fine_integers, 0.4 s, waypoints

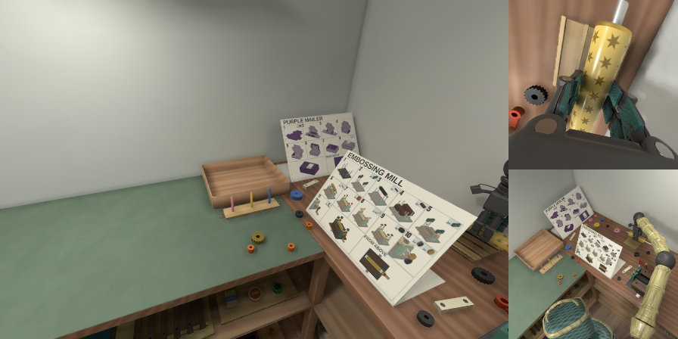R 1002 -296 78, 2 -1 -100, 80 -60 2, 45. Base. Camera 128 49 598, 74 48 -47, 55 -84 0
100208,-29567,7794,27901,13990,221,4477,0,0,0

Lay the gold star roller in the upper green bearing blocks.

91346,-30751,12736,27956,14026,201,3334,-2,1,0
